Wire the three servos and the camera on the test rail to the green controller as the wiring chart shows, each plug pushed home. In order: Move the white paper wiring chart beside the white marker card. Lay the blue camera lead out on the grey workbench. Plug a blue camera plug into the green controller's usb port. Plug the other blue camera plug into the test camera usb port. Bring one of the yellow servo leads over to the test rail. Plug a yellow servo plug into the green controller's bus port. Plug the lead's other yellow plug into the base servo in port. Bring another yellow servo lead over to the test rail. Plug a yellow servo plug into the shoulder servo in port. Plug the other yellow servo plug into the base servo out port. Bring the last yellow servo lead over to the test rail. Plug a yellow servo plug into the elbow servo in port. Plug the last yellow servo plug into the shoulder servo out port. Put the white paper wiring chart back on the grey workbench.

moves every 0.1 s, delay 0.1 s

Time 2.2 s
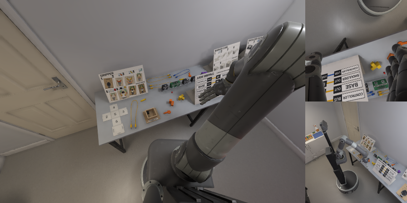C556 R612660359500600500400500503152t500408676i530590678m500590678r470590678e565532295

hold
R500498500
R500492500e500492500
R500485500e500484500
R500479500e500480500
R500474500e499478498
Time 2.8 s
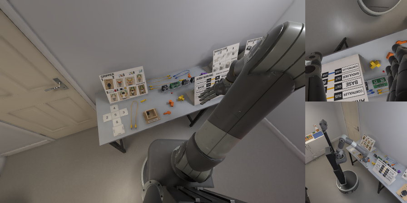C556 R611659359500600500400500503152t500408676i530590678m500590678r470590678e565532295

R500474500e499478498
R500479499e500480500
R500481500e500480501
R500480500e500480501
R500480500e501480501
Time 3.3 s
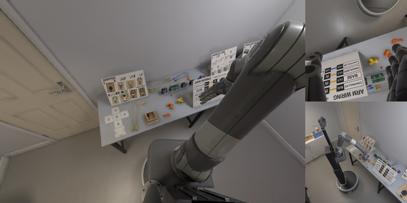C556 R612658359500600500400500503152t500408676i530590678m500590678r470590678e564531294

R500480500e501480500
R500481500e500480500
R500481500e500480501
R500485500e502481503
R500492500e502488503
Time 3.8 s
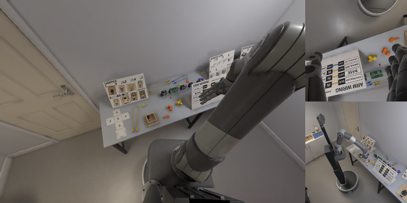C556 R612659359500600500400500503152t500408676i530590678m500590678r470590678e565532295

hold
hold
hold
hold
hold
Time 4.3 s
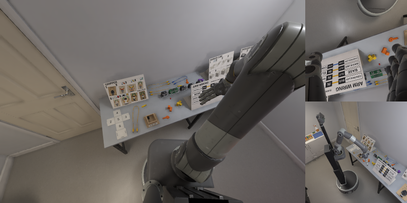C556 R612660359500600500400500503152t500408676i530590678m500590678r470590678e565532295

Ri500503499r500503499
Ri500513494r500513494
Ri500520490r500520490
Ri500528482r500528482
Ri500522485r500522485
Ri500515489r500515489
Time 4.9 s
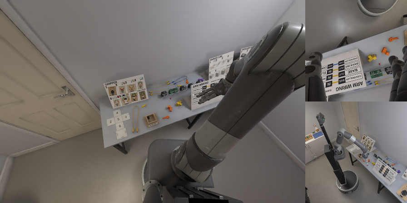C556 R612660359500600500400500503152t500407676i530620661m500590678r470620661e565532295

Ri500508494r500508494
hold
hold
B500500498
B501500492
B502500484
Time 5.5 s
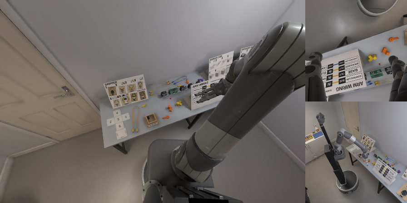C556 R612660359500600500400500503152t500407676i530624658m500590678r470624658e565532295

B503500476
R501500500 B504500468
B506500460
R501500499 B506500454
B507500447
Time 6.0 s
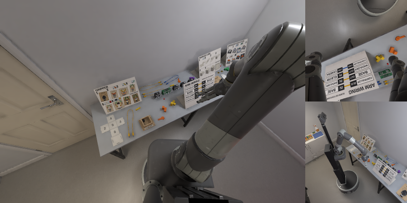C556 R612660359500600500400500503152t500407676i530624658m500590678r470624658e565532295

B508500442
B509500436
B509499431
R501500500 B509499426
B510499424
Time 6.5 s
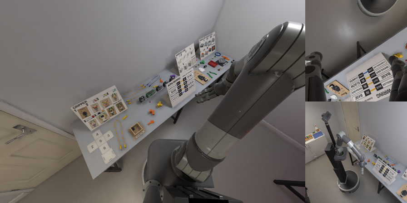C556 R612660359500600500400500503152t500407676i530624658m500590678r470624658e563532295

B511499422
B511499420
B511499418
B511499418
B511499419
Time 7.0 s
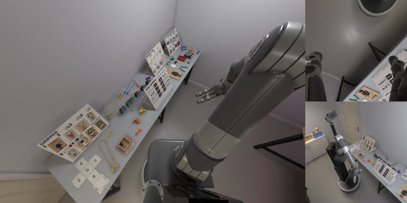C556 R612660359500600500400500503152t500407676i530624658m500590678r470624658e563532295

B510499420
B510499422
B510499424
B510499429
B509499433
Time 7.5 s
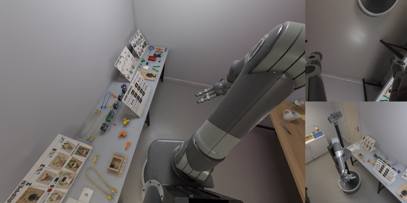C556 R612660359500600500400500503152t500407676i530624658m500590678r470624658e565532295

B508499438
B507499443
B507499449
B506499456
B505500463
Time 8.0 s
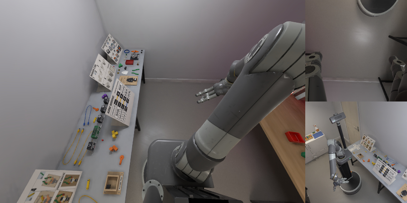C556 R612660359500600500400500503152t500407676i530624658m500590678r470624658e564532295

R499500500 B504500470
B503500477
R499500500 B502500485
R498499501
B501500502
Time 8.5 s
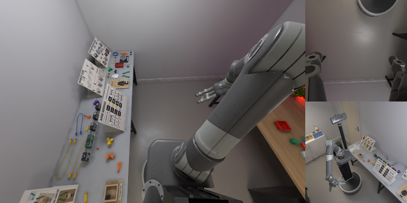C556 R611660359500600500400500503152t500407676i530624658m500590678r470624658e565532295

R500500500 B505500510
B509500519
B514500527
R498500501 B518500535
B522501543
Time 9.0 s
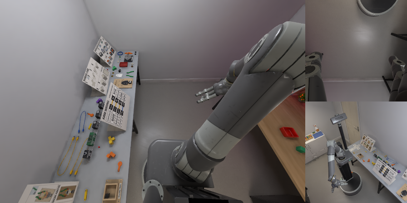C556 R611660359500600500400500503152t500407676i530624658m500590678r470624658e565532295

R499500501 B525501550
B529501555
B532502561
B535502568
R498500501 B537502571
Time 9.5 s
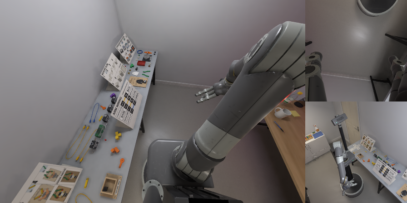C556 R611660360500600500400500503152t500407676i530624658m500590678r470624658e564532295

B539503576
B540503580
B542503580
B543504581
B543504583
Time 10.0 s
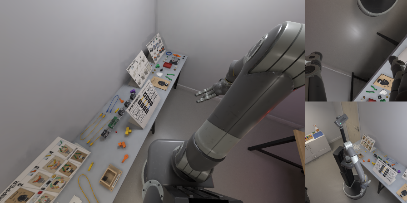C556 R611660360500600500400500503152t500407676i530624658m500590678r470624658e566532292

B542504580
B542504579
B542504578
B540503574
B538503570
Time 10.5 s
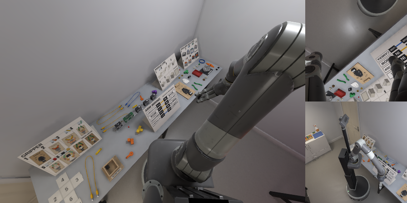C556 R611660360500600500400500503152t500407676i530624658m500590678r470624658e565532295

B536503567
B534503563
B531502557
B527502549
R501499498 B523502544
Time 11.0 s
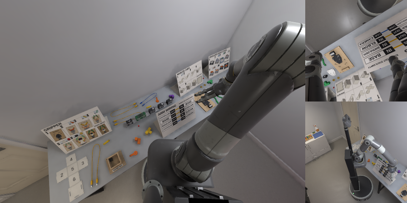C556 R611660359500600500400500503152t500407676i530624658m500590678r470624658e565532295

B520502538
B516501529
B512501521
B507501515
R501500498 B503501509
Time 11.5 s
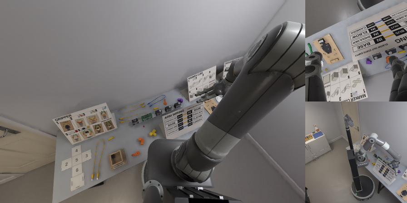C556 R611660359500600500400500503152t500407676i530624658m500590678r470624658e565532295

hold
hold
hold
R496502501500503499500t500502500m500498500 B500500500
R491504502500506497500t500511500m500489500
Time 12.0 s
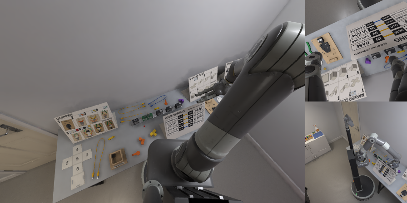C556 R611660360500600500400500505152t500408676i530624658m500590678r470624658e564532295

R482508504499511494500t500512500m500488500
R474512506498517492500t500511499m500489499
R469514508497521491500t500509499m500490499
R467515509496522490500t500507500m500489500
R465517509495524489500t500507500m500488500
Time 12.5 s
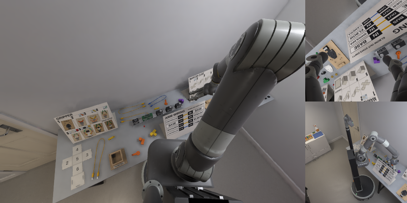C556 R596668363516598492410518540123t500424676i530624658m500570678r470624658e554532302

R462519510494526489500t500507500m500488500
R459521512493528489500t500507500m500488500
R457521513491530489500t500507500m500488500
R458521512489530490500t500508499m500488500
R463519511490526493500t500509499m500488498
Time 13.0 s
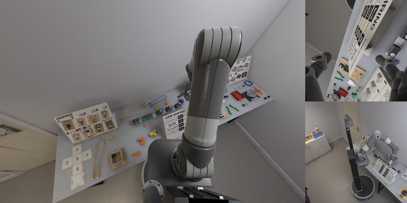C556 R576677368524591467445540573098t500433676i530624658m500554678r470624658e539545323

R471516508492521495500t500509500m500488493
R482510505495514497500t500509500m500488488
R490506503497508499500t500510500m500487484
R495503501t500510500m500489488
Rt500510499m500491494
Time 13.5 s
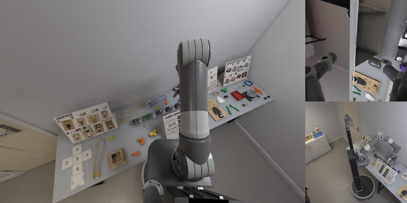C556 R566683370520586454466550580065t500445676i530624658m500533662r470624658e534555332

R500500500500500500500t500512491m500497498
Rt500512487m500497500
Rt500512484
Rt500511488
Rt500509493m500499500
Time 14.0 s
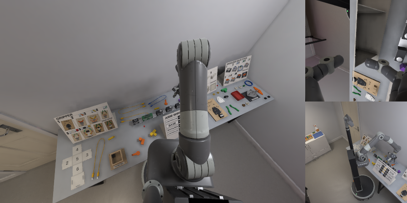C556 R566683371520586454466550580042t500464660i530624658m500529660r470624658e534555333

Rt500503502m500495498
Rt500493506m500499500
Rt500498500
Rt500501498m500502501
hold
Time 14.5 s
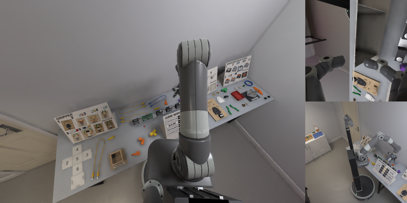C556 R566683371520586454466550580038t500466659i530624658m500527660r470624658e534555333

hold
R501503497t500504499m500498499
R503508494m500501500
R505515490
R507522486t500501500m500501500
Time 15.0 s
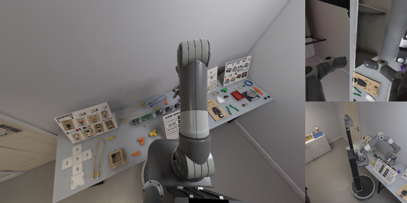C556 R567686368520586454466550580035t500469658i530624658m500528660r470624658e535556333

R507526484
R507528484
R506527485
R505525486
R504518490
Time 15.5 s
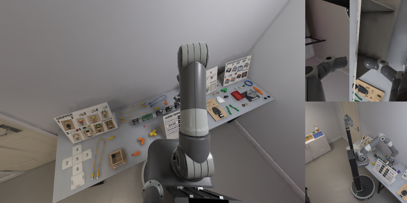C556 R570701360520586453466551579035t500470658i530624658m500528660r470624658e536562337

R503511494
hold
R500501499
R500500499
hold
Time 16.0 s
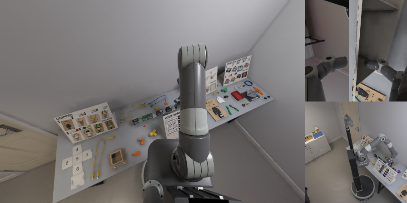C556 R571704358520586454466550580035t500470658i530624658m500528660r470624658e537563338

Rt500504500m500496500
Rt500505500m500495500
hold
Rt500504500m500495500
Rm500495500
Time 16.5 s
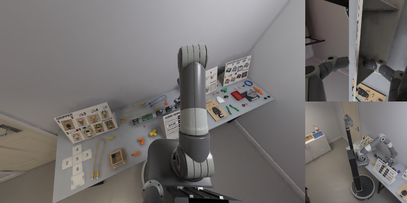C556 R571704358520586454466550580025t500474658i530624658m500522660r470624658e537563338

Rt500503499m500495500
Rt500503499m500495500
Rt500504499m500495500
Rt500504500m500495500
Rt500504500m500495500
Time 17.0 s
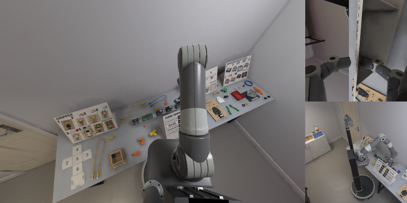C556 R571704358520586454466550580013t500479658i530624658m500515660r470624658e537563338

Rt500504500m500495500
Rt500504500m500495500
Rt500504500m500495500
Rt500504500m500499500
Rt500505500m500501500
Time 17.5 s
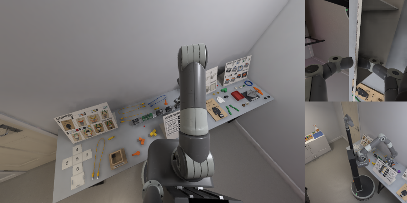C556 R571704358520586454466550580004t500483658i530624658m500510660r470624658e537563338

Rt500505500
Rt500505500
Rt500505500
Rt500502498m500494497
Rt500508494i500498502m500484490r500498502
Rt500513490i500494505m500475483r500494505
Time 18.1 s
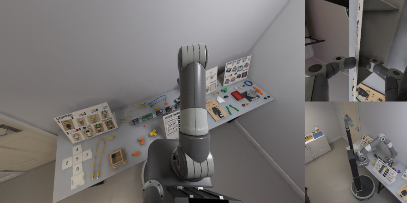C556 R571704358520586454466550580000t500488658i530623658m500510660r470623658e537563338

Rt500515488i500490508m500474481r500490508
R500497500t500516489i500491507m500474482r500491507
R500494500i500492506r500492506
R500488500i500492505r500492505
R499481501500501500500i500492505r500492505e496489491
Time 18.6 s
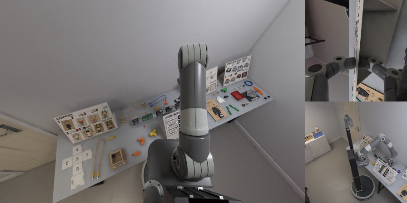C556 R571702358520587454466550580000t500489657i530611668m500509659r470611668e537561337

R496471501i500493505r500493505e495483487
R493464501i500492505r500492504e495479483
R486463499i500495503r500495503
R479466495i500500499r500499500
R469473491i500500499r500497501
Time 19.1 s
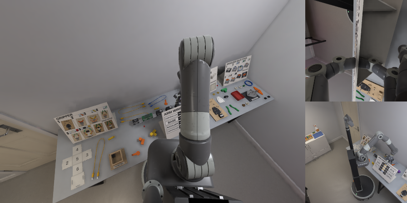C556 R565684357519587455467549581000t500489657i530602674m500509659r470602673e533549327

R461480488i500498501r500497501
R453489485i500494503r500496502
R448496482i500494503r500496502
R446499480
R445499480
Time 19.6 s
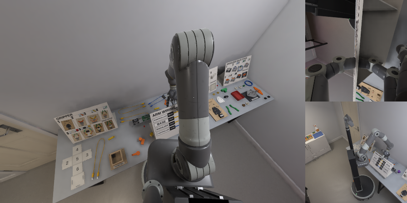C556 R539679348520587455467550580000t500489657i530597676m500509659r470597676e524542317

R446499480i500497501r500498501
R445499481499500501500
R445499481
R445500480
R446500480
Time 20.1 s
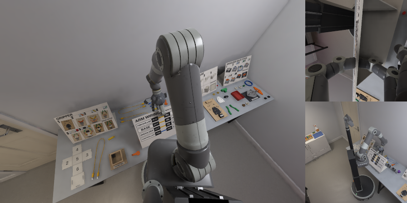C556 R509679337520587454467550580000t500489657i530594677m500509659r470595676e514541311

R446499480
R446499479e479502491
R447499478499501501500e478503491
R448499477499503501500e481504491
R448499476500504501500e483504492
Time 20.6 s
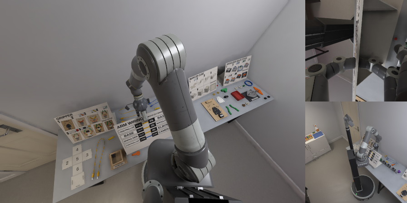C556 R477679324518587454469550581000t500489657i530594677m500509659r470595676e503542306

R449499474500504500500
R450499472500504500500
R450499472499505501500
R451499473499505501500
R452499473500505501500
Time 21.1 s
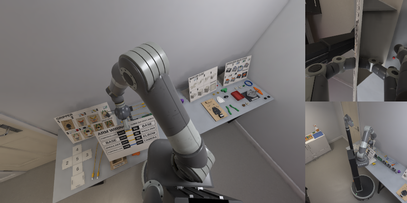C556 R449679308515587452475550583000t500489657i530594677m500509659r470595676e492545301

R451499472500506501500
R451499472500507501500
R453500474500510501500
R453500475499513501500
R453499475499516501500
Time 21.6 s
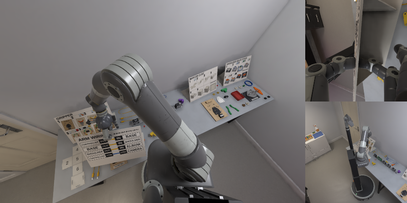C556 R424679294508587451488550586000t500489657i530594677m500509659r470595676e482550296

R452500474500519501500
R451500474500521502500
R452500474500521502500
R452500475500522501500e486504480
R452500475500522501500
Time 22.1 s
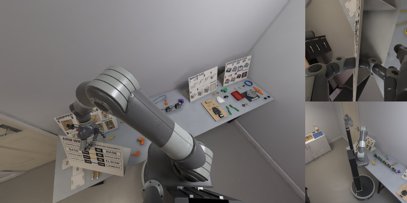C556 R397680279489587452521550584000t500489657i530594677m500509659r470595677e474553287

R452500474500522502500
R452500475500522502500
R452499475500522501500
R451499475500522501500
R451500474501522502500
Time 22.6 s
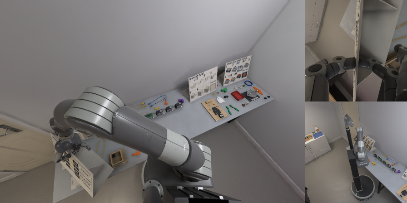C556 R368680263470587461555550567000t500489657i530594677m500509659r470595677e465558274

R452501474501522502500
R453501476501522502500
R459507479500521502500
R465514482500519502500
R474521488501516502500
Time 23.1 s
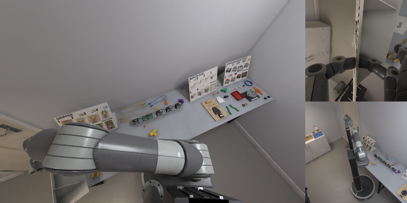C556 R345686250457587475576550542000t500489657i530594677m500509659r470595677e457569256

R483525492501513502500
R492527497501509502500
R497526502501505501500
R499521504
R500515502
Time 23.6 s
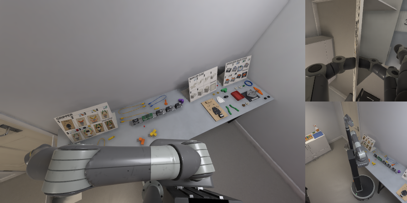C556 R341699249455587481580549534000t500489657i530594677m500509659r470595677e452580251

R501510501
R501507501
R501504501500500501500
R501502500
R501500500
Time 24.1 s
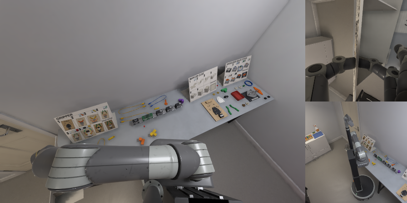C556 R341703249454587481580550534000t500489657i530594677m500509659r470595677e451582252

hold
hold
hold
R500500500t500512493m500480487
Rt500504498m500492496
Rt500499500m500501500
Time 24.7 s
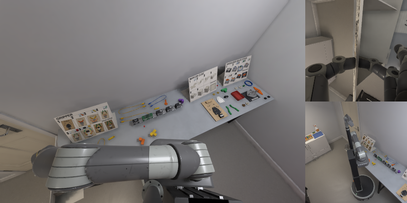C556 R341704249454587481580550534000t500489657i530594677m500509660r470595677e450582252

Rt500498500m500502500
Rt500497499m500503499
Rt500496499m500503499
Rt500489500i500515492m500510500r500514492
Ri500520489m500511500r500517491
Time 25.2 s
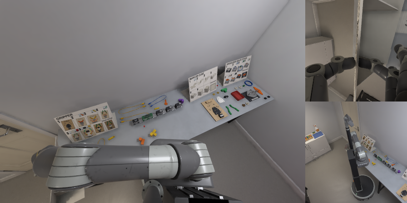C556 R341703249454586481580550534005t500485657i530594676m500514659r470595676e450582252

Ri500521488m500508501r500519489
Ri500518488m500503500r500515489
Ri500512491m500499500r500512490
Ri500508493m500499500r500509492
Rr500508493
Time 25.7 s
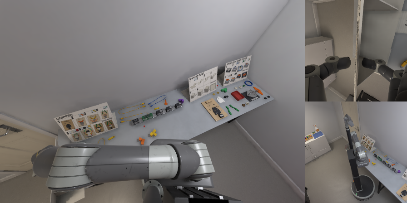C556 R341703249454586481580550534022t500476657i530622660m500522660r470617664e450582252

hold
Ri500504497r500503497
Rr500503497
Ri500503497
R501498500r500503497
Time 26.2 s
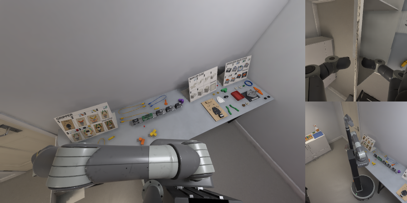C556 R341703249454586481580550534022t500476658i530624657m500522660r470618662e450582252

R505491502r500506494
R510482504
R516471507
R519465507
R516469506
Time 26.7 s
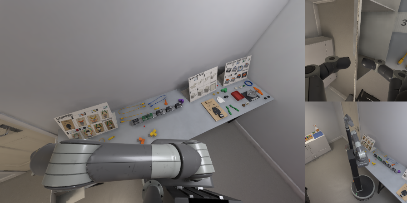C556 R346694251453586481579551534022t500476658i530625657m500522660r470619662e456570254

R512478505
R506489503
hold
hold
hold
